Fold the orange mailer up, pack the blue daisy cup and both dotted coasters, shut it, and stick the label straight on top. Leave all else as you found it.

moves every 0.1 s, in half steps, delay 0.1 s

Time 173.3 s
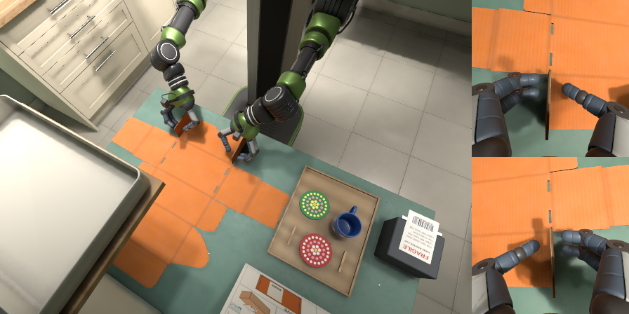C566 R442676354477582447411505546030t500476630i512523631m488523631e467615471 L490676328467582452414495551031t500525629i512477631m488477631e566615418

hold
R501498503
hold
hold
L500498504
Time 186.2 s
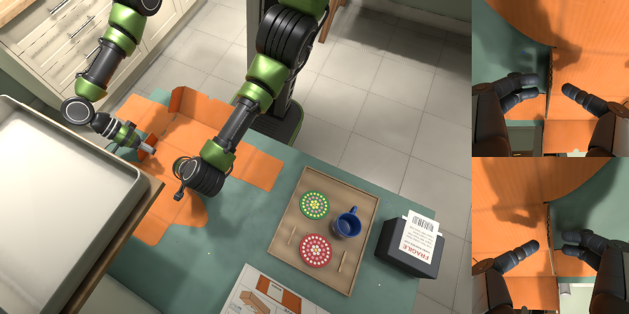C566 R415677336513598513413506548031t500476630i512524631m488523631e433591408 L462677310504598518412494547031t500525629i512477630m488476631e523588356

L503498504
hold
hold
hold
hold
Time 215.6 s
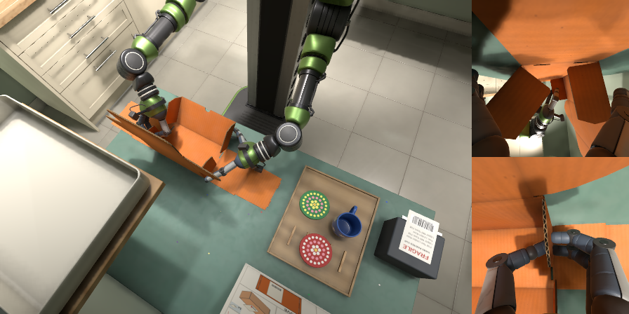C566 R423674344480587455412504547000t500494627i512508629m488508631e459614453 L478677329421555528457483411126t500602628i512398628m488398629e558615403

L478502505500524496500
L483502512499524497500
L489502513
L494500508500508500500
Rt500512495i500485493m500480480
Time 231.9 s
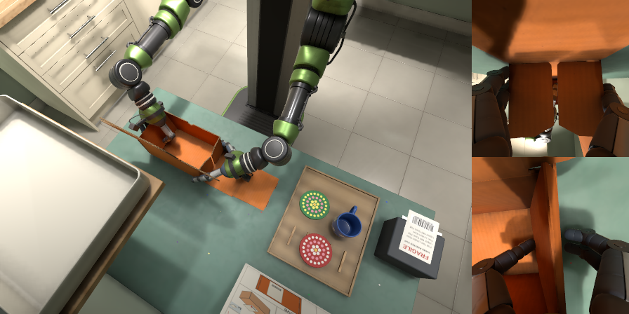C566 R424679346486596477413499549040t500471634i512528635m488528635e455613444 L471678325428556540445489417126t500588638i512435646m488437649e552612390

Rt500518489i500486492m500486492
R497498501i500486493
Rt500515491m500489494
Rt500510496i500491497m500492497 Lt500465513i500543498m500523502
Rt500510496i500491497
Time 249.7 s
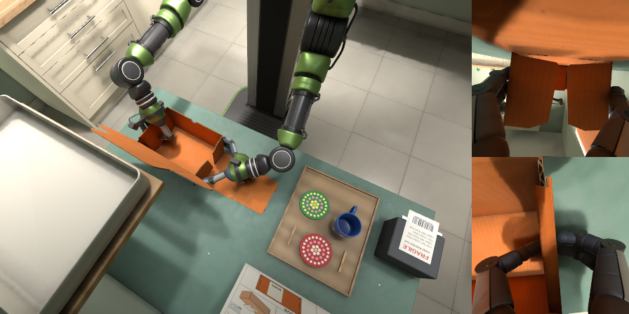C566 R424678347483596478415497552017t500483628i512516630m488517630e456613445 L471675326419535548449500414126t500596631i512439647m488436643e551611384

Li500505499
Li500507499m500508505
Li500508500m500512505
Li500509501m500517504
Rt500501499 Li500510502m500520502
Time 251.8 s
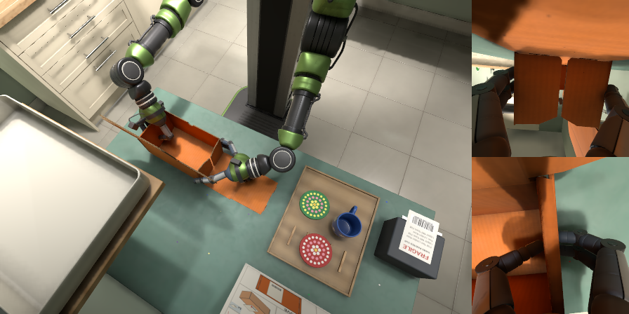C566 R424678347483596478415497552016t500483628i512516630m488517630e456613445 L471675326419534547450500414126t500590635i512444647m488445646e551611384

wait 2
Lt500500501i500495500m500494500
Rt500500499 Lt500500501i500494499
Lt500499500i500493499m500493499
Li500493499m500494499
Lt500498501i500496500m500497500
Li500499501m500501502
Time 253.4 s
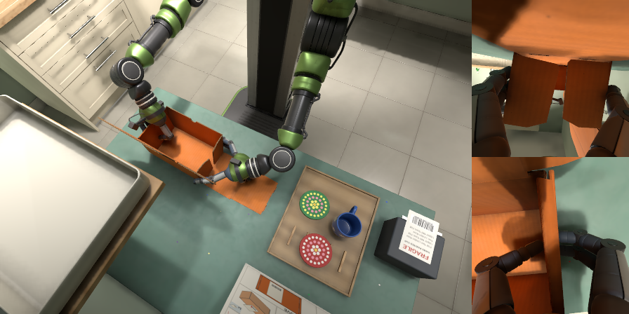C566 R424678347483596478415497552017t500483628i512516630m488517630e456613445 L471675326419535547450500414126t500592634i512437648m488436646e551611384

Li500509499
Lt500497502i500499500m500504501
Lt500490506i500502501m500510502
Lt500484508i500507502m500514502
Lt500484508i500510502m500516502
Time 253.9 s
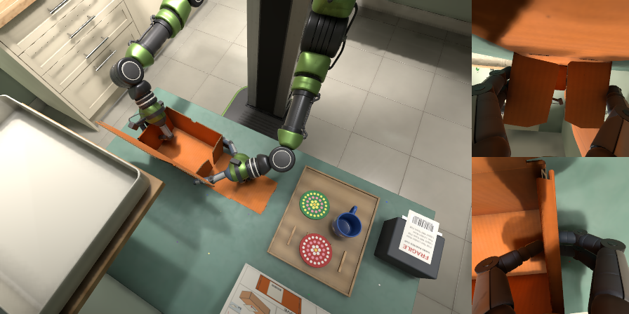C566 R423678347483596478415497552016t500483628i512516630m488517630e456613445 L471675326419535547450500414126t500593634i512439647m488437646e551611384

Li500510501m500515501
Lt500489506i500510501m500511501
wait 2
Lt500499500i500497500m500497500
Li500495500m500495500
Lm500495500
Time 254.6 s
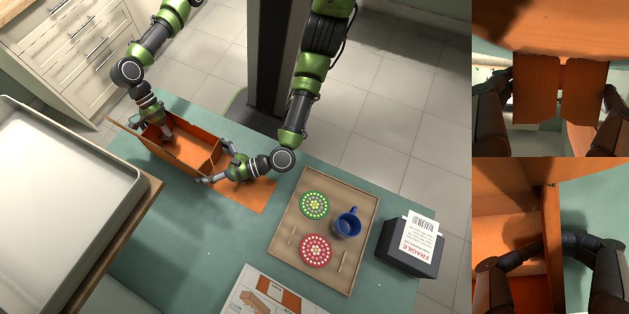C566 R423678347483596478415497552016t500483628i512516630m488517630e456613445 L471675326419534547450500414126t500589636i512441648m488441647e551611384

Lt500499501
Li500501500m500506501
Li500504500m500508501
hold
hold
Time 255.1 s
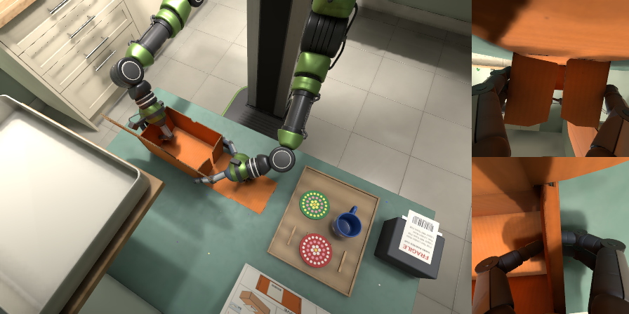C566 R424678347483596478415497552016t500483628i512516630m488517630e456613445 L471675326419535547449500414126t500590635i512438648m488436647e551611384

hold
L498500499
L497500496
hold
hold
hold
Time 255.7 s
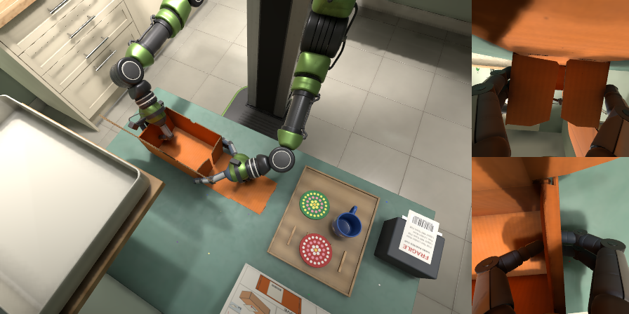C566 R424678347483596478415497552016t500483628i512516630m488517630e456613445 L471675326419535547449500414126t500590635i512439648m488437647e551611383

L497500496
Rt500501499
L497498496
hold
hold
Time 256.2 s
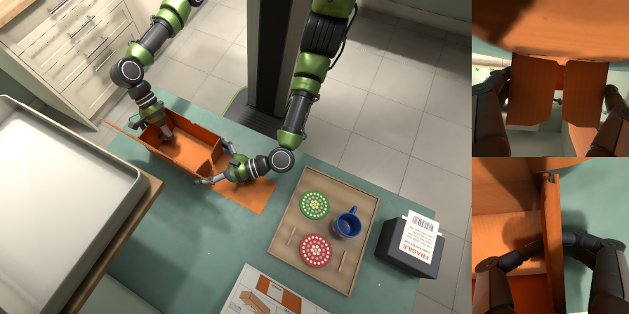C566 R423678347483596478415497552016t500483627i512516630m488517630e456613445 L471675325419535547450500414126t500590635i512438647m488437647e551611383

hold
hold
Rt500498502i500496501m500496501
hold
Rt500498502i500499500m500495500
Rt500505498i500497498m500497498
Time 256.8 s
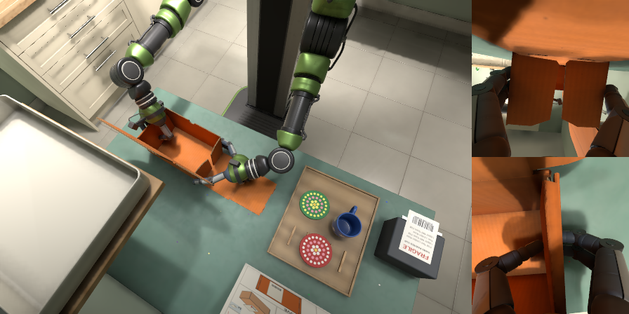C566 R423678347483596478415497552016t500482629i512515631m488515631e456613445 L470675325419535547450500414126t500590635i512439647m488437647e551611383

Rt500513492i500492495m500492495
Rt500519487i500486492m500487492
Rm500487492
Rt500511494i500486493m500486493
hold
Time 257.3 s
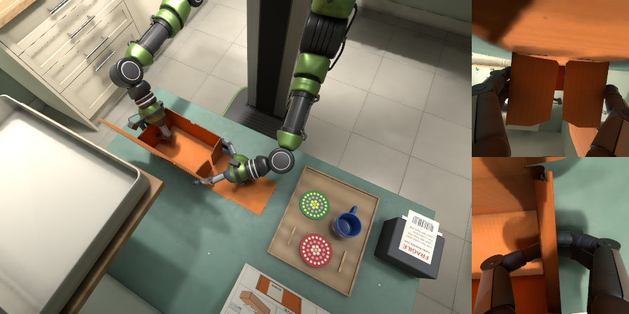C566 R423678347483596478415497552004t500491624i512512628m488511629e456613445 L471675325419535547449500414126t500590635i512438647m488437647e551610383

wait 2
R502508501499500497500m500486492
R498518504499502497500t500509496i500489495m500489494
R498524504t500505498i500492496m500492496
R500532504t500502500i500494498m500494497
R501538503i500496499m500496499
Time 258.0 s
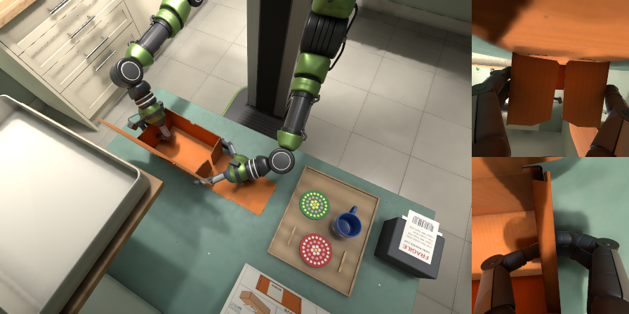C566 R423679347483596477415498553003t500490625i512511629m488511629e455613445 L471675325419534548449500414126t500591635i512439647m488438647e551610382

R501542503t500501501i500497500m500497500
Rt500501501i500498500m500498500
Rt500500501 L498502499
Rt500500501i500498500m500498500 Lm500504501
R500532504 Li500503501m500506501
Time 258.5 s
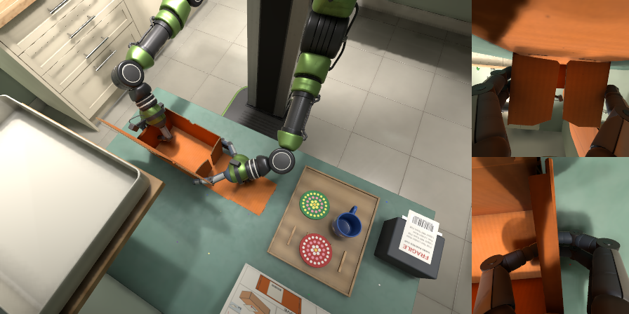C566 R423681347483596478415498553006t500489627i512511629m488511629e455613444 L471675325419534548449500414126t500591635i512439648m488439647e550610381

Ri500498500m500498500 Li500504501m500508501
Rt500499500 Li500505502m500509501
Lm500509501
Lm500509501
hold
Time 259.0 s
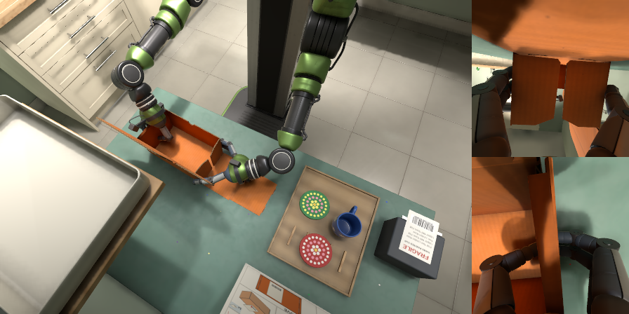C566 R423681347484596478415498553007t500487627i512512629m488512629e455613444 L471675325419534548449500414126t500591635i512441649m488441647e550610381

R501524503i500499500m500499500 Lt500491505i500503500
R501514503i500499500m500499500 Lt500479510i500515501m500519501
R501504503499500502500t500499500i500501500m500501500 Lt500467512i500525500m500529500
R499496502500500504500t500497500i500503500m500503500
R500492500503502508500t500495500i500504500m500504500 Li500526500m500530499
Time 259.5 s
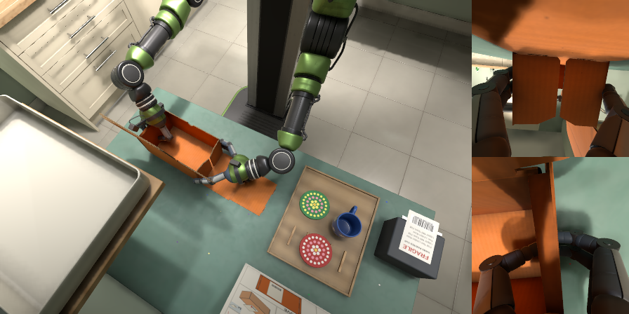C566 R423680347484596479415497553008t500487627i512512630m488512630e455613444 L471675325419534547450500414126t500587637i512442649m488443647e551610382

R501492498505504513500t500494501i500507500m500507500 Li500527500
R503494499507506517500t500494501
R503496499510508521500t500496502m500505501 Lt500472510
R503496499509506518500i500502501
hold
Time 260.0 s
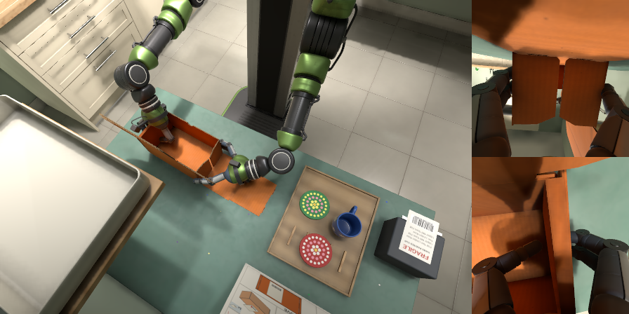C566 R423679347474595484418487556023t500480628i512519630m488519630e456613444 L470675325419535547450500414126t500586637i512442649m488442647e551610382

Rt500499500
Ri500501500
Lt500473509
hold
R500502500t500505500i500495500m500495500
R498508499
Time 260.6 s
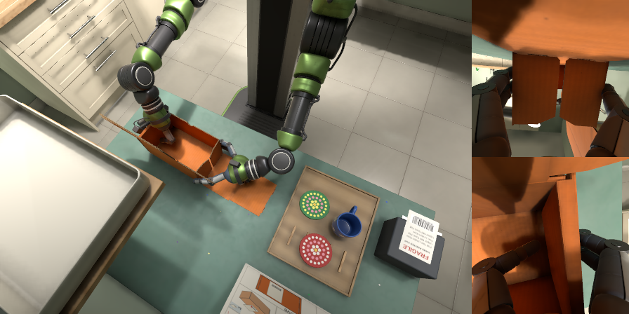C566 R423679347469594487419482556026t500478629i512521631m488521631e457613444 L470675325419535547450500414126t500586637i512442649m488443647e551610382

R496510498i500495500m500495500
R497506501t500505500i500495500m500500499
Rt500505500i500495500m500501500
Rt500505500i500495500 Lt500474510
R501502503500502500500t500505500i500498500
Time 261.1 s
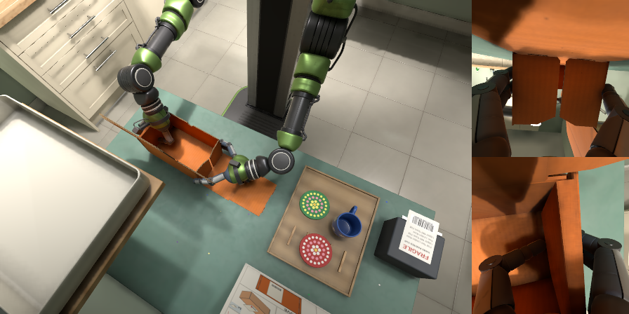C566 R422680346470594487419482556012t500486629i512513631m488517630e456613443 L470675325419535547449500414126t500586637i512443649m488443647e551610382

Rt500505500i500500499
Rt500503498i500496498m500497499
Rt500509493i500490495m500491496
Rt500515487i500484491m500486492
Rt500516486i500484490m500488493
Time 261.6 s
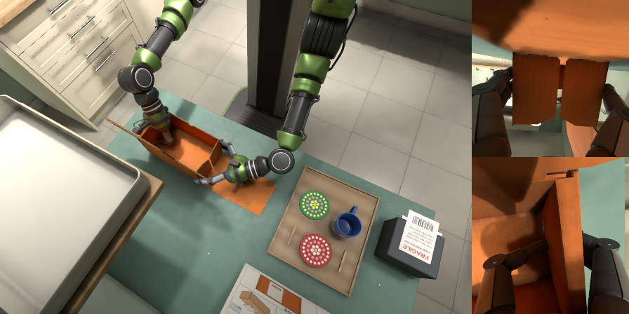C566 R422681346470594487420482557005t500490628i512512630m488513629e456613443 L470675325419535547449500414126t500586637i512443649m488443647e551610382

Rt500516488i500483491m500489495 Lt500488506i500513501m500515501
L497500501t500499500i500500501m500500501
L498500499t500502499i500499500m500499500
L496500498t500503498i500498500m500498500
L505498494t500504498i500497500m500497500
L519496489t500510494i500487498m500488500
L538492481t500511494i500468486m500471490
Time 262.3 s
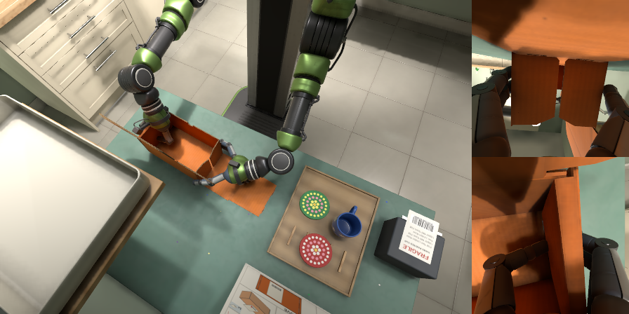C566 R422681346470594487420482557003t500491627i512511630m488512629e456613443 L470675324419535547450500414126t500589635i512439648m488439647e550610382

L557488475t500509494m500470486
L568478476t500506496m500480488
L572468482
L572450498
L571430515t500498501
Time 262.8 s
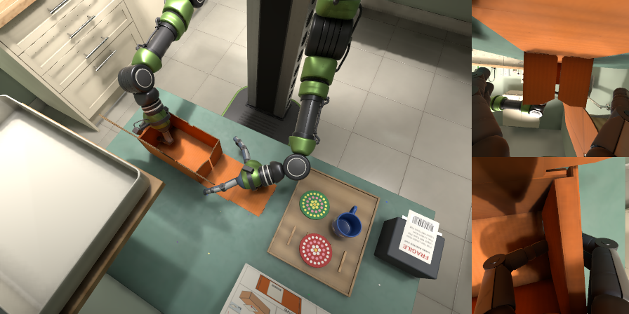C566 R422681346470594487420482557003t500491627i512511630m488512629e457613443 L481672319419534547450500414126t500602627i512408635m488407634e554610381

L557430524t500495503i500499499
L535452520t500493504
Lt500495503
hold
hold
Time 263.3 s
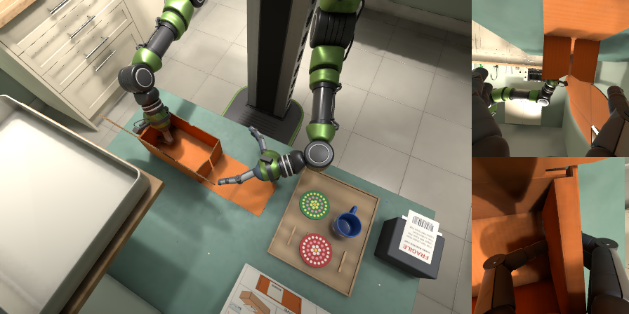C566 R422681347470594487420482557003t500491627i512511630m488512629e457613443 L492661322419534547450500414126t500594632i512406634m488407634e558613391

R500498500i500483490 Lt500501500
L501498503t500500501i500501501m500500501
Lt500495504i500505504m500505504
Lt500487509i500512509m500512509
Lt500483511i500517511m500517511
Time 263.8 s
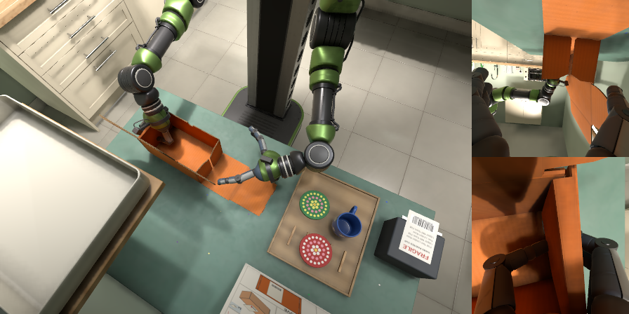C566 R422680346470594487420482557003t500491627i512511630m488512629e456613443 L492661322419534548449500414126t500594634i512407635m488407635e558613391

Lt500485509i500515509m500515509
hold
Lt500496502
hold
hold
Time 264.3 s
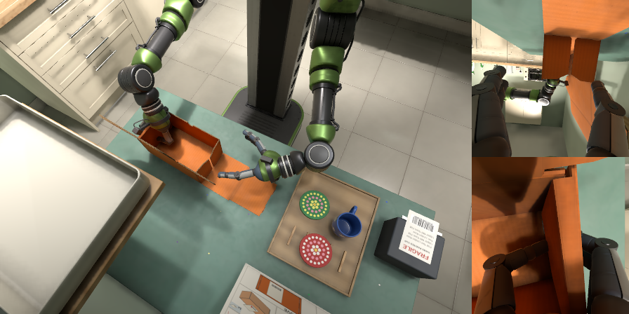C566 R422680346470594487420482557003t500491627i512511630m488512629e456613443 L492661322419534548449500414126t500575645i512425646m488426646e558613391

L505494503476510495500t500491500i500509500m500509500
L511490501454522488500t500487500i500512500m500512500
L515484501435530483500t500488500i500511500m500511500
L517484502431534481500t500489500i500511500m500511500
L518484504431534481500t500488500i500511500m500511500
Rt500515490i500483489 L518486504431534481500t500489500i500511500m500511500
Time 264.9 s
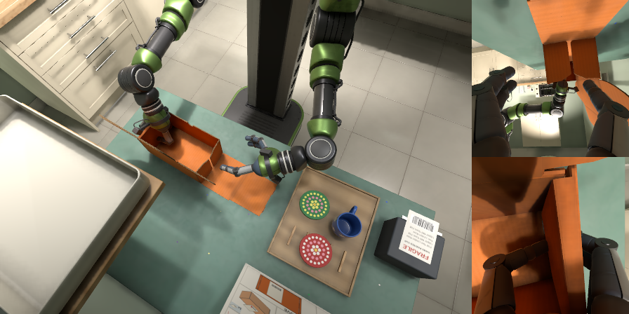C566 R422681346470594487420482557003t500491627i512511630m488512629e456613443 L494660321429554545437478426104t500561646i512440647m488440647e558614393

L518486504431532481500t500489500i500511500m500511500
L515486505431532481500t500490497i500511497m500511497
L515486505431534481500t500492500i500505500m500506500
L517488506431534481500t500498499i500502500
L518488504431534481500t500493500i500506500m500506500
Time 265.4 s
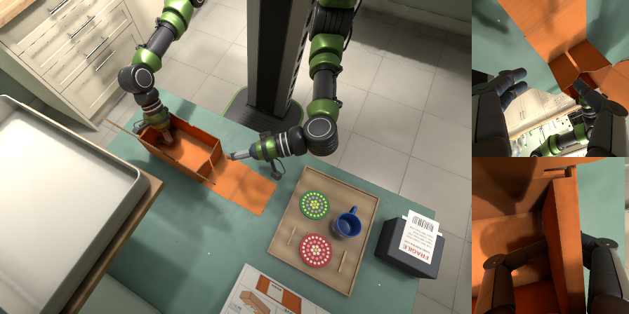C566 R422681346470594487420482557003t500491627i512511630m488512629e456613443 L498658322447581524418458461071t500544644i512456645m488456645e559615400

L517488506430534483500t500483497i500515498m500514498
L517488506431534481500t500497500i500503500m500503500
L517488506431532481500t500494498i500505499m500505499
L519490507431532481500t500510500i500493499m500493499
L519490507430534483500t500508499
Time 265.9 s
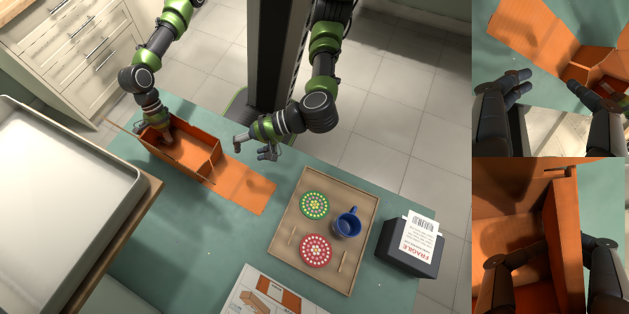C566 R422681346470594487420482557003t500491627i512511630m488512629e456613443 L503656321461591490408461506054t500535644i512464645m488464646e561615410

L519492507430534483500m500494499
L520492505431534481500
L519492507431532481500
L517492506435530483500
L513494504454522488500
